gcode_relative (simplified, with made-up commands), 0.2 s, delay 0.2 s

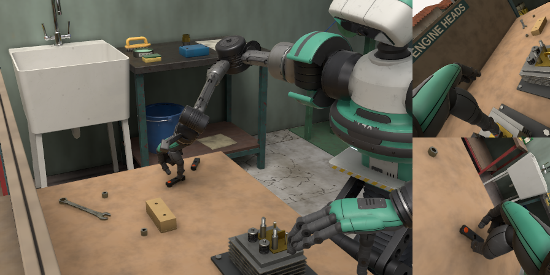R 348 -468 815, -20 -5 -98, 22 -98 0, 16, tips 15 25 125, 15 69 126, 6 43 74, -9 40 66, -21 39 59. L 503 189 965, 24 -25 -94, -57 75 -35, 96, tips 15 12 123, 21 -106 124, 4 -106 125, -13 -107 122, -28 -104 102. Base. Camera 1060 577 1441, -58 -72 -38, -78 63 -2

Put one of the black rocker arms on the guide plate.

T1 G91 G1 X-1.8 Y0.0 Z-1.7 A0.0 B0.0 C0.5 S16.4
